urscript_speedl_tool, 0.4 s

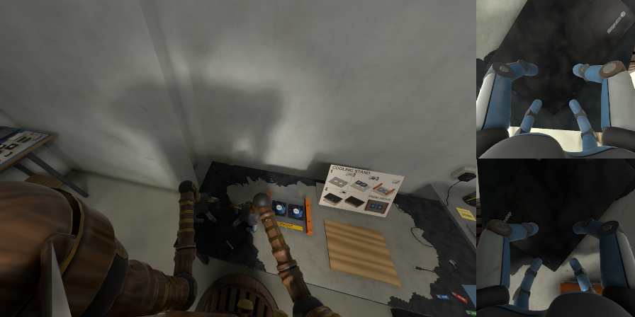R 27 973 385, -30 95 5, 77 21 61, 99, tips 0 -59 179, 60 0 179, 1 59 179, -59 0 178. L -180 974 428, 29 96 -5, 58 -22 -79, 100, tips 0 60 179, 60 0 179, 0 -59 179, -60 0 179. Base. Camera 1051, 0 73 68, 100 0 0

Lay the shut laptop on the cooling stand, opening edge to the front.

speedl(in_tool([-0.085, -0.060, -0.007, -0.17, 0.36, 0.95]), a=5) # right
rq_move(125) # right
set_thumb([0.000, 0.000, 0.000]) # right
set_index([0.000, 0.000, 0.000]) # right
set_middle([0.000, 0.000, 0.000]) # right
set_ring([0.000, 0.000, 0.000]) # right
speedl(in_tool([0.058, -0.099, -0.009, -0.37, -0.17, 0.98]), a=5) # left
rq_move(125) # left
set_thumb([0.000, 0.000, 0.000]) # left
set_index([0.000, 0.000, 0.000]) # left
set_middle([0.000, 0.000, 0.000]) # left
set_ring([0.000, 0.000, 0.000]) # left
set_base([0.000, 0.000, 0.000])
